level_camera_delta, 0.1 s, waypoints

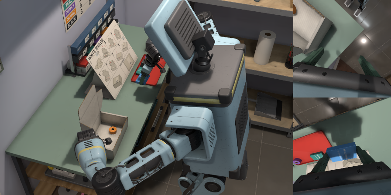R -6 1341 1608, -27 95 12, -37 1 -93, 83. L -230 1350 1018, 3 99 16, 16 15 -98, 110. Base. Camera 1447, 0 68 73, 100 -1 0

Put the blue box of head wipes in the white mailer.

R478495442500507499495 L500500501500501501500 B500500500
